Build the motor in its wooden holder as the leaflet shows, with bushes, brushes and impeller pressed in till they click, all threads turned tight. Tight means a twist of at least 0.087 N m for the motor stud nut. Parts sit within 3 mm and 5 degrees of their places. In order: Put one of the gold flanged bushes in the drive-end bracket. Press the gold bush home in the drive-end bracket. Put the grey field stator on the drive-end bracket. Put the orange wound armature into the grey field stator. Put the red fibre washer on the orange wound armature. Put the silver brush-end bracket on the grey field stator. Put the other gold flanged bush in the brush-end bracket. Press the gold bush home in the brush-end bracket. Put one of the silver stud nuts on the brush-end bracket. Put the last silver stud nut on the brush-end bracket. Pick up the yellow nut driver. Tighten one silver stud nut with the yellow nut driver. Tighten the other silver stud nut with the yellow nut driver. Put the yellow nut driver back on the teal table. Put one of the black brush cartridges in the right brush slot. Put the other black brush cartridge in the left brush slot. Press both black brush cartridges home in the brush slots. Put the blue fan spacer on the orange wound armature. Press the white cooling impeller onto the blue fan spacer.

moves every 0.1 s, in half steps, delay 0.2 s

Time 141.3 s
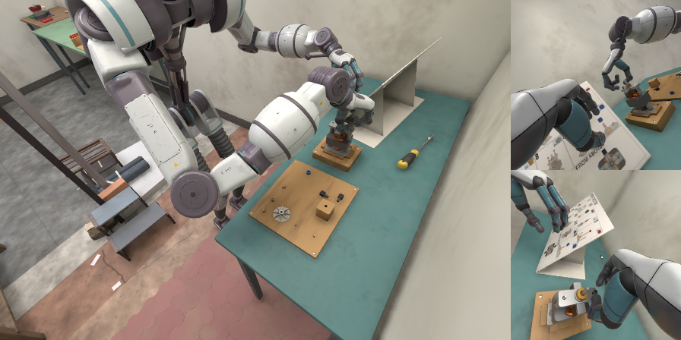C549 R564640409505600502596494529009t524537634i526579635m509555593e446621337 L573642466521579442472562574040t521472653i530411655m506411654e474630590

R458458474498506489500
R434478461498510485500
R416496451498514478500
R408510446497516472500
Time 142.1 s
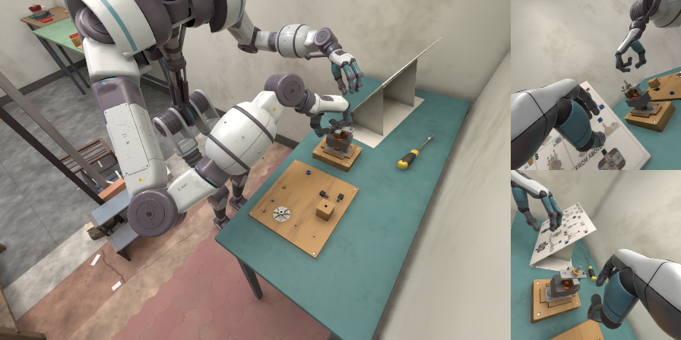C549 R541633394528596496595473515009t524537634i526579635m509555593e410627326 L573641466521579442473562574040t521472653i530411655m506411654e474630590

R413532446500522496500
R413536446503522501500
R415538446503522505500
R416544448504522510500
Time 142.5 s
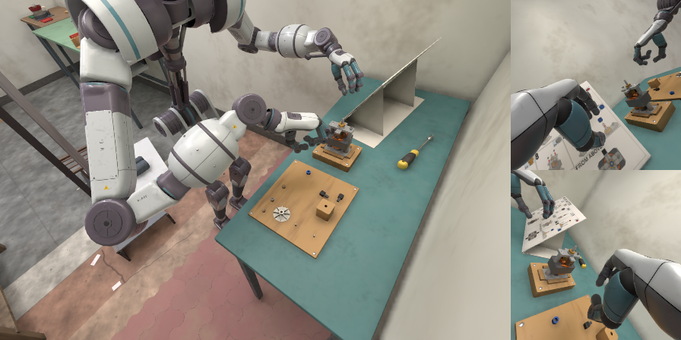C549 R523639383534594491594467502009t524537634i526579635m509555593e384627325 L573642466521579442472562574040t521472653i530411655m506411654e474630590

R420546446506522513500e411468493
R424552448508520516500
R430558451510518517500
R440568459510516517500
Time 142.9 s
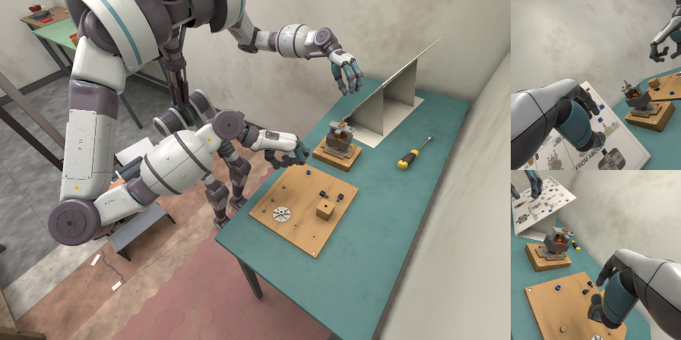C549 R506648372526596491595473486009t524537634i526579635m509555593e364622324 L573641466521579442472562574040t521472653i530411655m506411654e474630590

R450572465508512514500
R464570475506510510500
R480562486
R490548495502504503500e491506508
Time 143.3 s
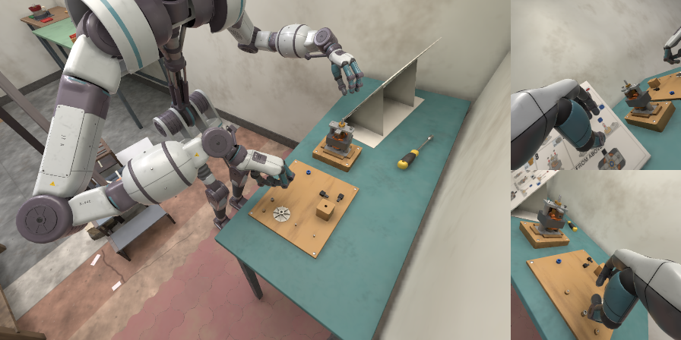C549 R494662364516599495595484475009t524537634i526579635m509555593e353618325 L573642466521579442472562574040t521472653i530411655m506411654e474630590

R496530498e498504504
R499516498e499502503
Re501502502
hold
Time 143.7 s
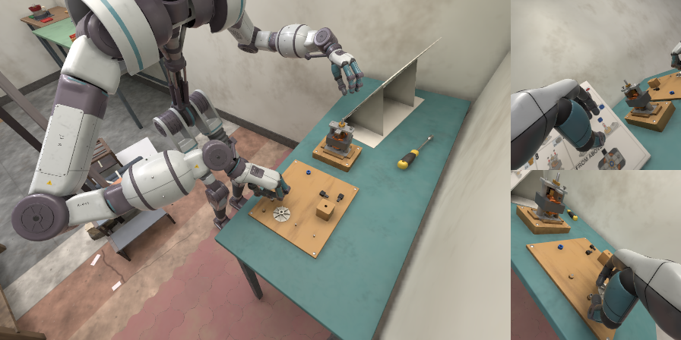C549 R492670363513599497595486472009t524537634i526579635m509555593e352619327 L573642466521579442472562574040t521472653i530411655m506411654e474630590

hold
hold
hold
hold
hold
